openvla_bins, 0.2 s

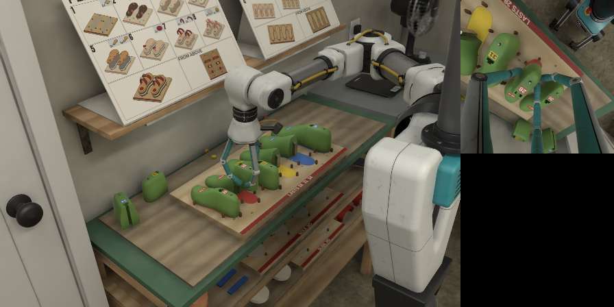R 39 78 1183, 1 82 57, -52 49 -70, 31, tips 0 -43 199, 9 6 197, -10 5 197. Base. Camera 785, -5 -85 -53

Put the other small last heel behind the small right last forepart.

127 128 127 128 128 128 23 128 128 128 128 128 128 128 128 128 128 128 128
